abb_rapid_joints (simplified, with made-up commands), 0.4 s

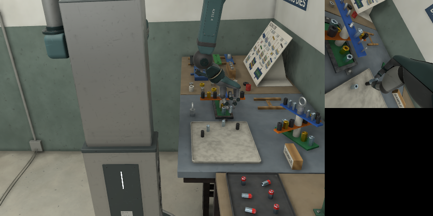R joints 87 67 122 -47 -20, 83 -426 101, -20 -7 -98, 31 -95 0, 1, tips 15 35 124, 16 58 126, 7 44 65. Torso joints 932. Base. Camera -1009 -222 662, 89 6 -46, 5 -100 -4
MoveAbsJ [87.3,66.9,122.0,-47.5,-19.7], v10, fine, tool0;
g_MoveTo 0.9;
Set_thumb [15.3,34.9,123.9];
Set_index [16.4,57.9,125.6];
Set_middle [6.8,43.6,64.7];
Set_torso [931.9];
Set_base [0.0,0.0,0.0];

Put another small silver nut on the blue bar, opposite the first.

MoveAbsJ [76.1,58.9,121.6,-39.1,-19.5], v300, fine, tool0;
g_MoveTo 0.0;
Set_thumb [15.9,43.7,121.5];
Set_index [17.3,48.4,122.5];
Set_middle [6.8,44.6,62.4];
Set_base [-0.1,0.0,0.0];
